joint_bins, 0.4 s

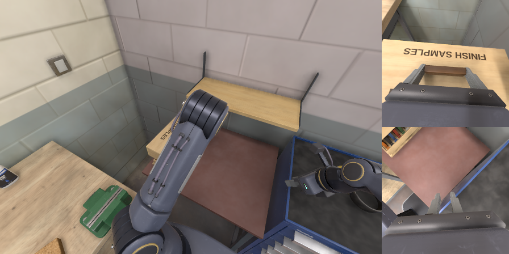R joints 16 13 24 115 -13 38 -36, 442 -150 252, 28 32 -91, 76 -65 0, 24. L joints -28 54 -43 84 -42 57 114, 548 355 194, 2 73 -68, 100 -3 -1, 96. Torso joints 580. Base. Camera 46 39 777, 62 34 -70, 48 -88 0

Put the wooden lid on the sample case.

128 128 128 128 128 128 128 55 136 137 130 118 133 130 129 200 128 128 128 128
